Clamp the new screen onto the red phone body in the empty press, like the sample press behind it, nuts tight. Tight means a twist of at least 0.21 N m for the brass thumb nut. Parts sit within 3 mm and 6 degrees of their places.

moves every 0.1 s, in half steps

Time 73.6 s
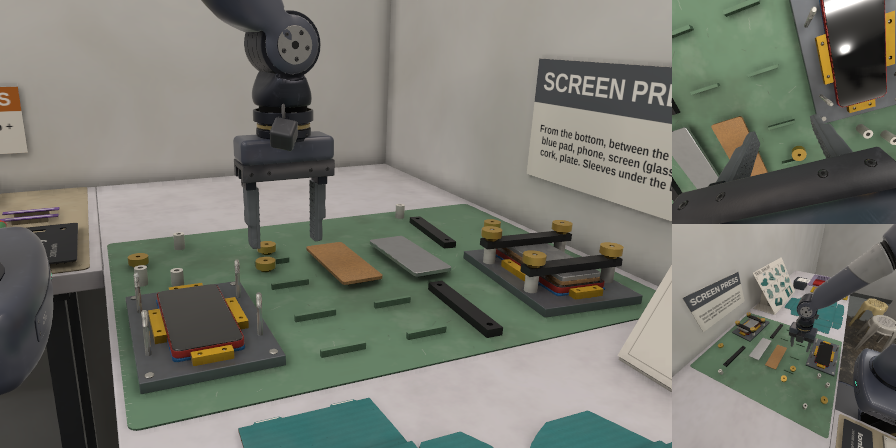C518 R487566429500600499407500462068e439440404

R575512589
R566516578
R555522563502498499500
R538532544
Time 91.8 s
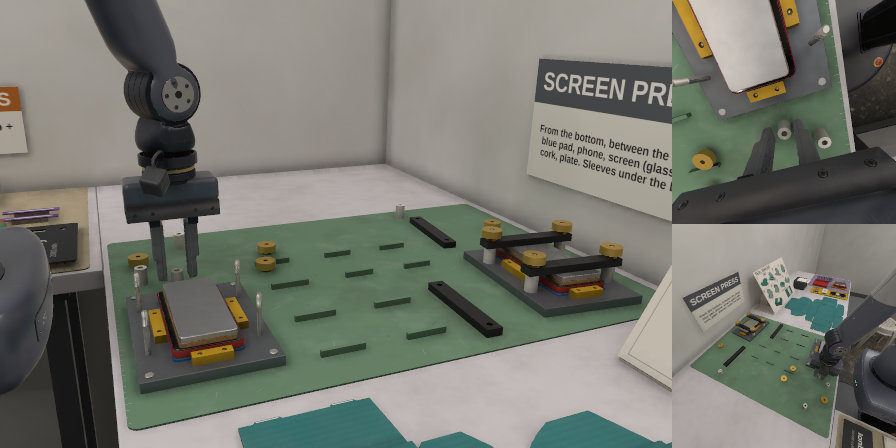C518 R449580432500600500407500462025e432440415

hold
hold
hold
hold
R499476490500500500497
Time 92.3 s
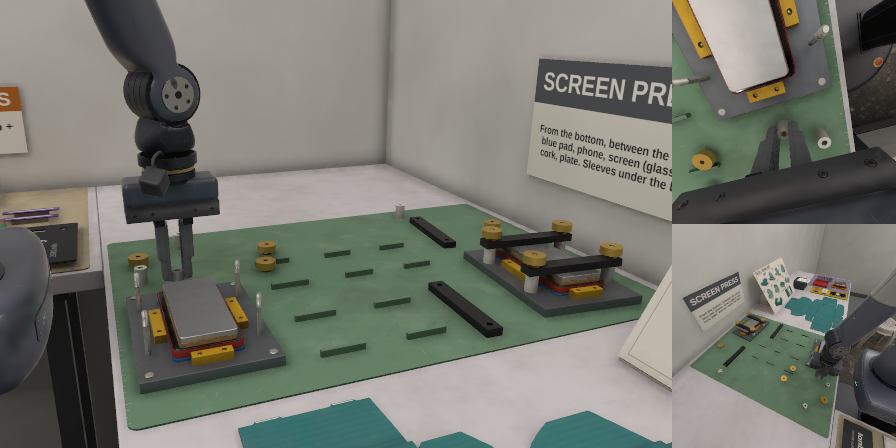C518 R449579431500600500407500462015e432440415

R497452479
R492442457
R487442434
R487446418
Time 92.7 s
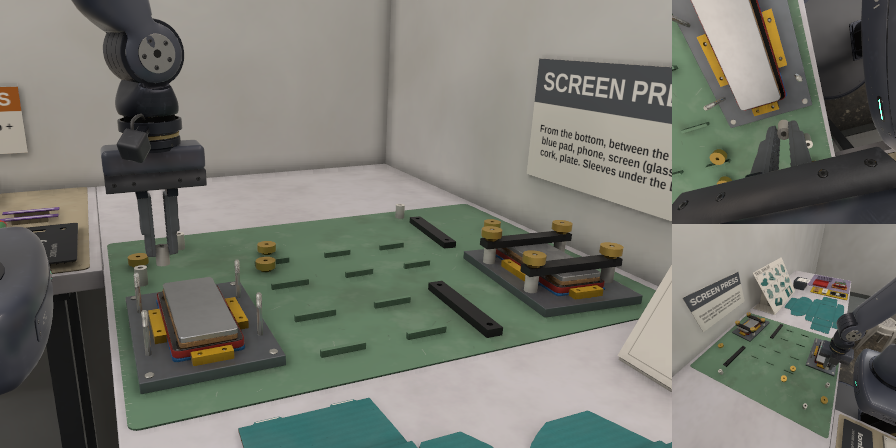C518 R447567421500600500407500462014e421432401

R484456415
R486476430
R491496450
R498504473
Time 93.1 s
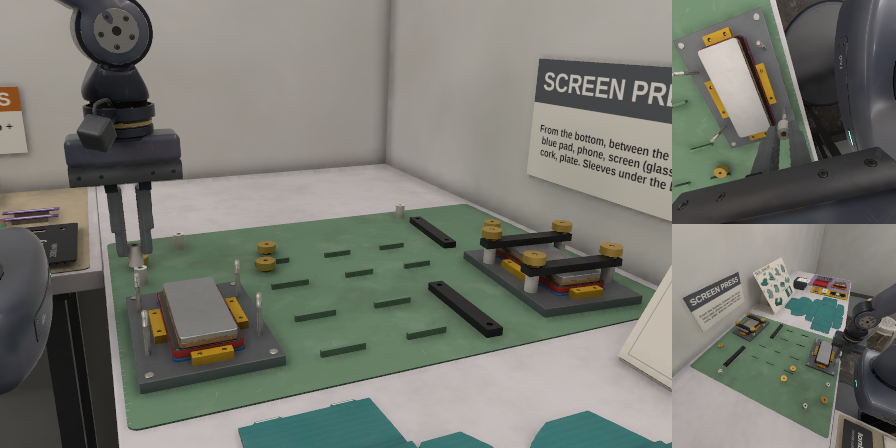C518 R445563407500600501407500463014e411429390

hold
hold
hold
R499506498
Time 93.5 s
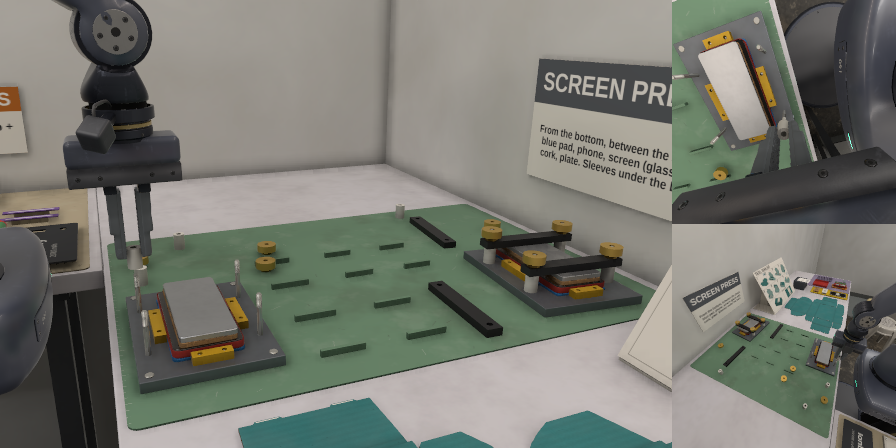C518 R445563407500600500407500462014e411429390

R500510500
R500512500
R500512500
hold
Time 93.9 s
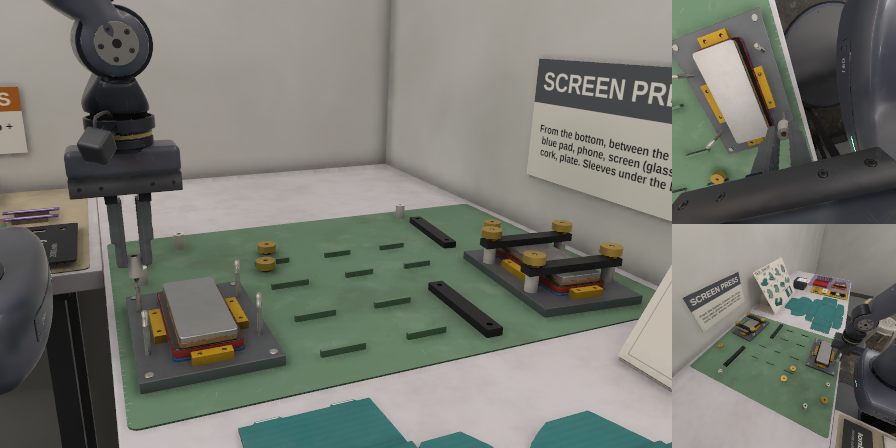C518 R445566407500600500407500462014e414429392

hold
hold
R500520497
R500538497
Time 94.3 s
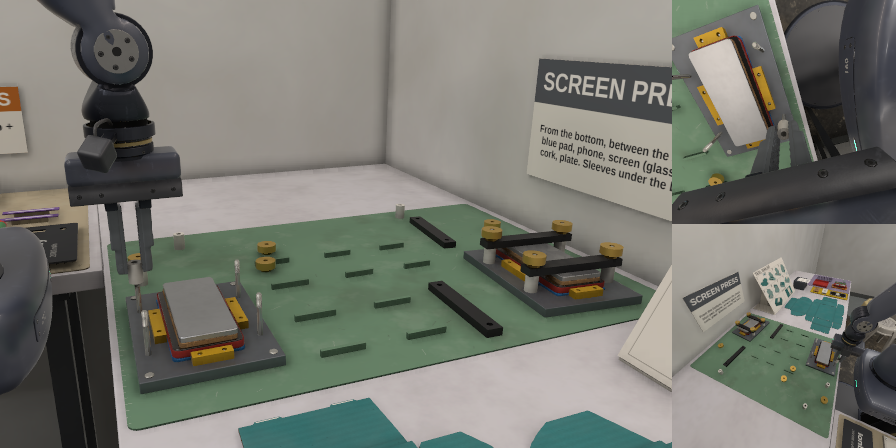C518 R445569407500600500407500462015e417430393

R500546500
R500542500
R502530499
R502516499
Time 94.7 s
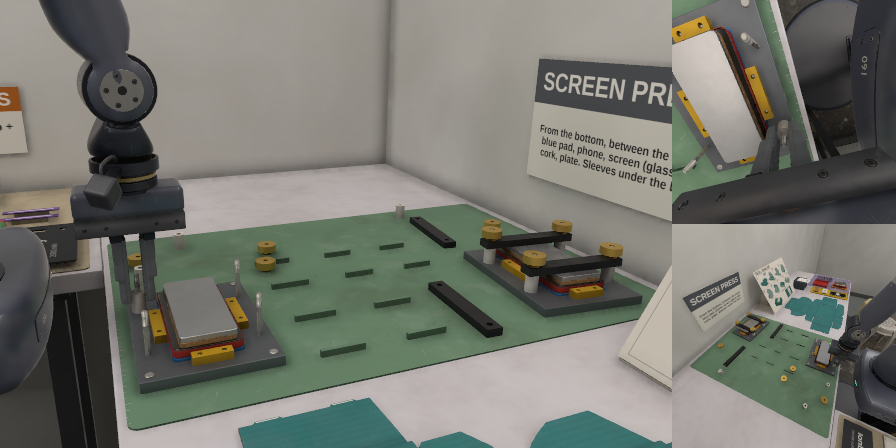C518 R445577407500600500407500462014e430435399

R500506500
R499502498
hold
hold
R500500500
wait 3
R499500498500500500507
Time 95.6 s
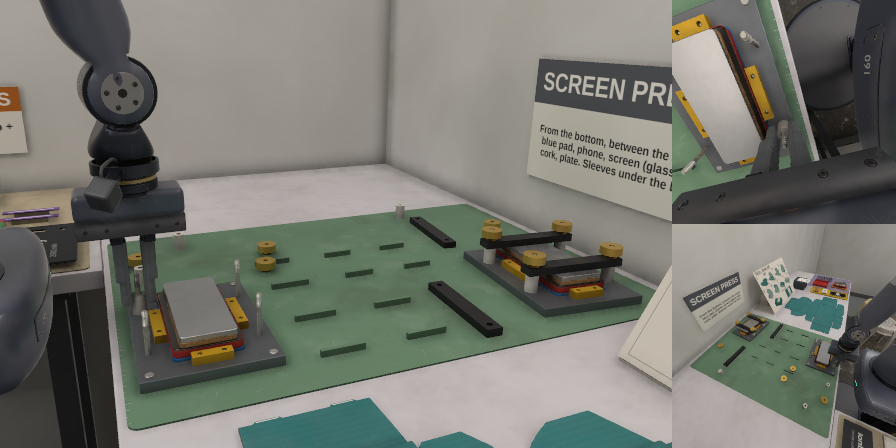C518 R445577407500600500407500462014e431435400

hold
hold
hold
hold
hold
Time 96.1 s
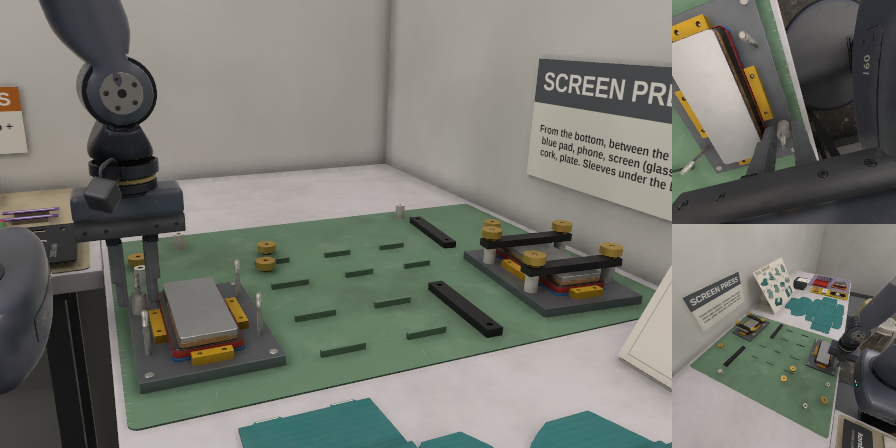C518 R445577407500600500407500462021e431435400

R498482510
R493466522500500500505
R485470547
R478484572
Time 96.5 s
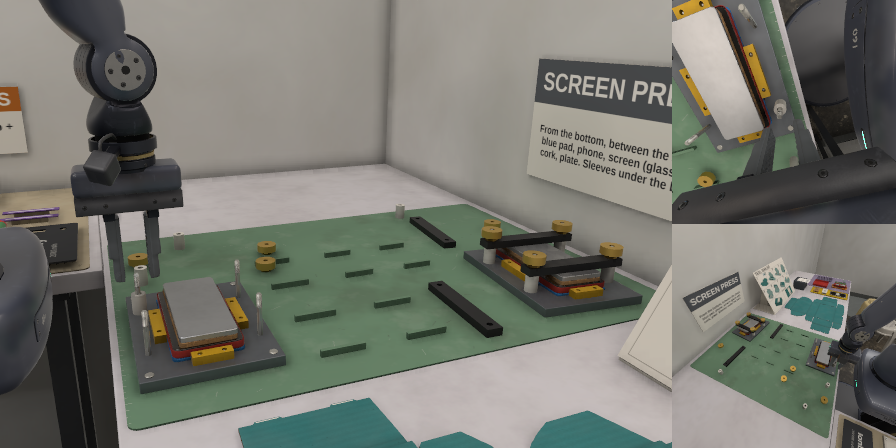C518 R442572415500600500407500463026e423432399

R475498583
R473504582
R477506568
R484506549
